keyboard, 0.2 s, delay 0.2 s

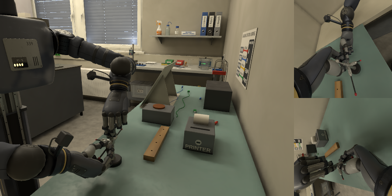R -117 315 495, 29 0 96, 68 71 -21, 4, tips 14 36 124, 24 54 125, 6 56 124, -10 43 56, -22 42 51. L -107 283 531, 2 100 2, 8 -3 100, 2, tips 14 -38 124, 25 -57 126, 6 -52 124, -9 -40 60, -21 -40 54. Camera 1244, 1 29 96, 100 -2 0

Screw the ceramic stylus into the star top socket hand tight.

R> x4 L> e14 x1 thumb 0 2 1 index 0 -1 1 middle 0 -1 1 ring -1 -1 -1 little 0 -1 -1
